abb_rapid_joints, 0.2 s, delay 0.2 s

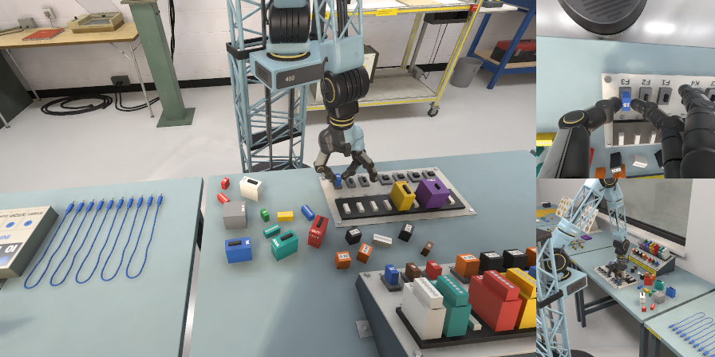R joints 27 33 16 133 -10 15 -73, 518 -81 50, 3 9 -99, 35 93 10, 14, tips 0 -19 175, 30 95 177, 0 18 177, -30 95 176. Torso joints 517. Camera 964 -509 585, -67 30 -68, 44 90 -3
MoveAbsJ [27.2,32.7,15.5,133.2,-10.3,14.7,-73.4], vmax, fine, tool0;
g_MoveTo 13.8;
Set_thumb [0.0,-18.6,174.8];
Set_index [30.3,94.9,176.5];
Set_middle [0.0,18.5,177.4];
Set_ring [-30.3,94.7,176.2];
Set_torso [517.3];

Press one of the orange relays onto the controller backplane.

MoveAbsJ [31.0,33.8,19.9,122.8,-13.1,26.4,-86.3], vmax, fine, tool0;
g_MoveTo 40.9;
Set_thumb [0.0,-32.6,175.8];
Set_index [30.3,121.5,160.0];
Set_middle [0.0,30.5,177.4];
Set_ring [-30.3,122.3,158.8];
